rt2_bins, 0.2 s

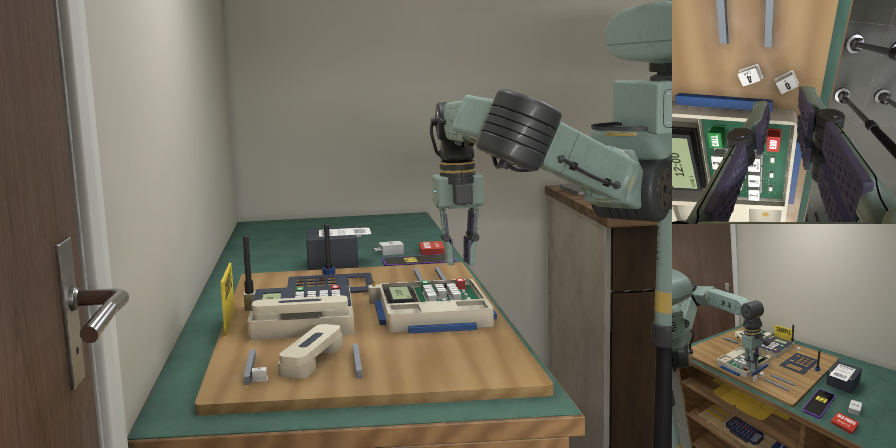R 498 -125 86, 0 0 -100, -100 -8 0, 24. Base. Camera 745 1412 436, -1 -98 -18, -100 2 -5

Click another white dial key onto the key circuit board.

0 127 121 123 129 128 186 204 128 128 128
